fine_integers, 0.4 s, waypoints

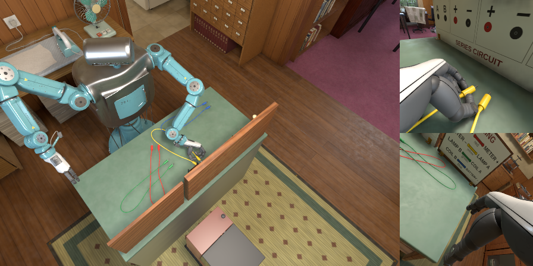R 319 -469 154, 0 0 -100, 100 0 0, 96, tips 15 -12 123, 21 106 124, 4 106 125. L 638 88 -2, 67 -26 -70, -37 -93 -1, 5, tips 18 -31 107, 19 -60 108, 6 -43 74. Base. Camera 1040 -358 1294, -35 38 -86, 69 73 4
31921,-46856,15384,22191,22215,16,9600,1503,-1200,12308,2122,10562,12426,404,10631,12533,63776,8784,-205,27234,-5273,11470,525,1818,-3122,10663,1854,-5966,10821,618,-4328,7432,0,0,0

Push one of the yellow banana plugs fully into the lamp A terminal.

32001,-46829,15338,22213,22230,11,9600,1500,-1198,12309,2123,10560,12426,403,10630,12534,63800,8774,-190,27234,-5273,11469,0,1819,-3640,10391,1967,-5282,10471,618,-4328,7132,-6,65,3
